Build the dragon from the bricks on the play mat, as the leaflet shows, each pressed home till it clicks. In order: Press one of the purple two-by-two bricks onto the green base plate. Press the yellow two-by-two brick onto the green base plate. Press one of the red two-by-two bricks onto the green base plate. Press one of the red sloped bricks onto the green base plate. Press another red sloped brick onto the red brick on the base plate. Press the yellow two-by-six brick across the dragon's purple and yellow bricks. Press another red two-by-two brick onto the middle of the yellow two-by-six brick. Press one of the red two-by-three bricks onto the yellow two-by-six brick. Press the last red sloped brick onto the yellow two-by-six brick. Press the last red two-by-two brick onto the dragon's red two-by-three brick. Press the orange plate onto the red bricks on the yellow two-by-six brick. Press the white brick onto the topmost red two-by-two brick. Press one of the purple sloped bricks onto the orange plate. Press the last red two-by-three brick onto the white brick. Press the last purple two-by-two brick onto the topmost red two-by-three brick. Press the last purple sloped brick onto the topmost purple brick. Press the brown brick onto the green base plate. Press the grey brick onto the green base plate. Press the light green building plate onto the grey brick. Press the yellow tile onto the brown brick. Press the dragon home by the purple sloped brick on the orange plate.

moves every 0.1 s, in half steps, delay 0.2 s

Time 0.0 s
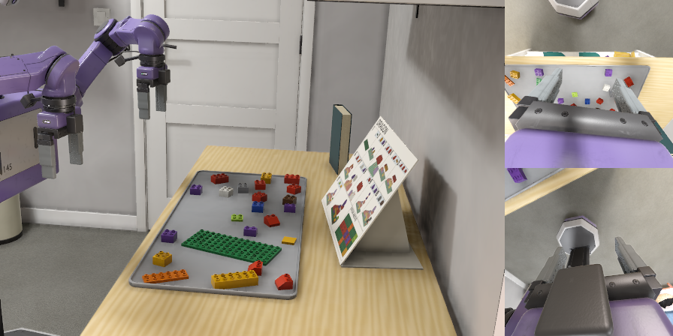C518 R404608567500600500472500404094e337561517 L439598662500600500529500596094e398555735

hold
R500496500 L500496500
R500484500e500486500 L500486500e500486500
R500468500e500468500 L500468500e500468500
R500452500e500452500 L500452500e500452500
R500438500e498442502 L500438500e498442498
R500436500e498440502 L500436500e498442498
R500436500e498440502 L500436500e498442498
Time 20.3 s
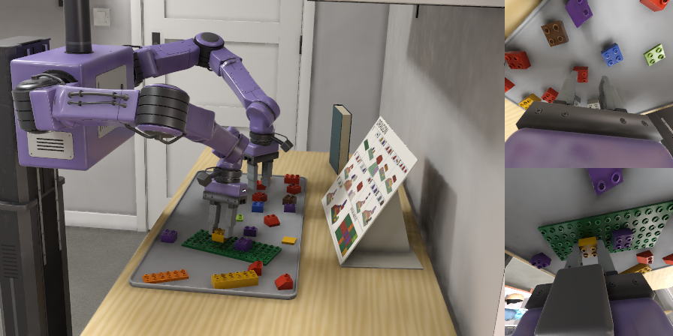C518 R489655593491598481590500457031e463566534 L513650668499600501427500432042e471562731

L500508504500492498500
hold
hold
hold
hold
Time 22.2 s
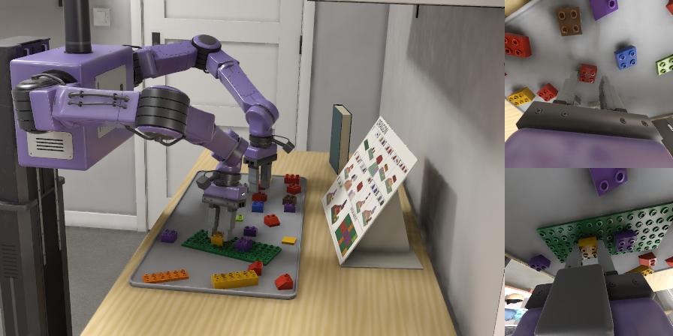C518 R488658593491598481590500457031e463567534 L513653671500600500436500423042e469564733

hold
L504502498
hold
hold
R500514498 L506512500
R500508500 L508522501500498500500
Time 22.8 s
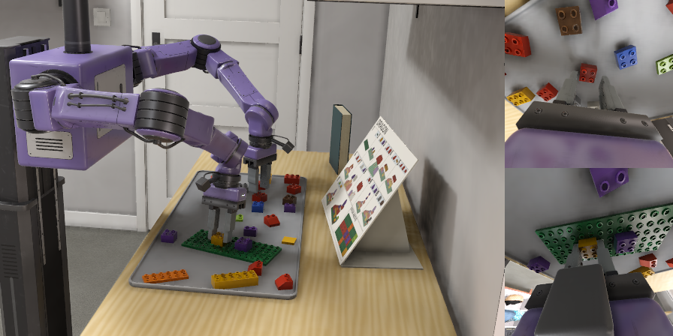C518 R488658593492598481591499458031e463568534 L513653671500600500436500423042e469564733

R500504500 L506534500
R500502500500500502511 L504536500
L502530500
L502522500
L502512500
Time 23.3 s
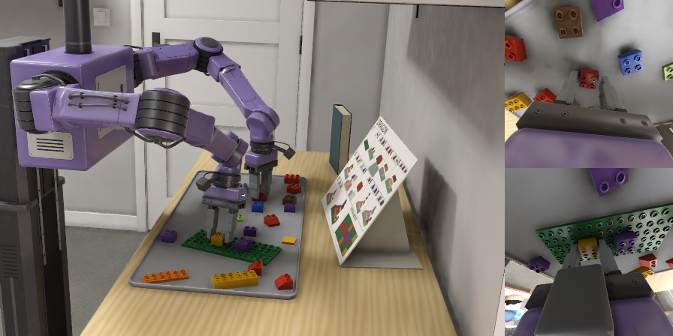C518 R488659593491598481591500458042e463568534 L514658671500600500437500422042e470566732

R500496500 L500506500500500500460
R500482500 L500502500500500500460
R502464496 L498500500500500500469
R514446481502508498500e486470475 L498498500
R527436462504516498500e477466460 L498496500
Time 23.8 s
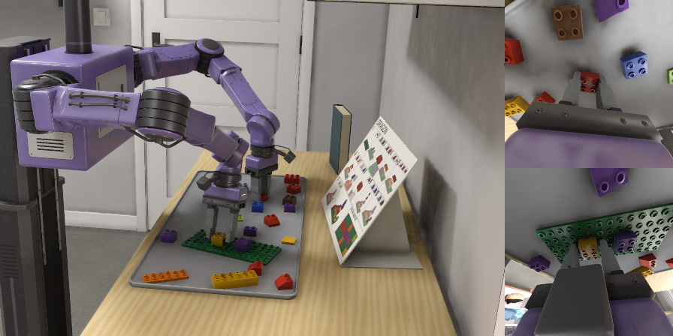C518 R488657593491598481591500458042e463568534 L514660671500600500437500422031e471567731

R543444437506530496500e470476447 L500482498500498500500
R557456418508538497500e465482441 L501464492500496500500
R568472405508544495500e464492443 L500446470500494500500
R570482401508546495500e466500447 L499438442500494500500
R572492399507546493500e469506455 L495442409500492500500
